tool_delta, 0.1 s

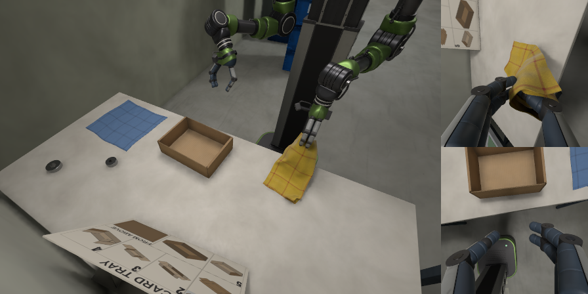R -4 491 780, -19 94 -28, -83 0 55, 48, tips 0 -33 146, 12 33 147, -12 32 147. L 301 554 498, -35 72 -60, 31 69 65, 0, tips 0 8 146, 12 -5 147, -12 -4 148. Base. Camera 693, -1 76 66, 100 2 0

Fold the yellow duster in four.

R500500500500500500501t500501500i500500500m500499500 L504470490497502494500t500482490i500514493m500516492
